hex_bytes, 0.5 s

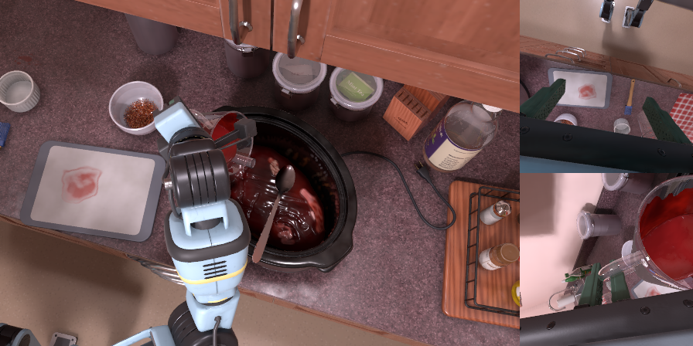R -135 759 361, -25 59 76, 46 77 -44, 12. L -517 737 162, 0 100 0, -96 0 28, 110. Camera 1108, -1 95 31, 100 1 0

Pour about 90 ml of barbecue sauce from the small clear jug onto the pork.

9148AD6F6A9573DA04FFF800800800800800800000
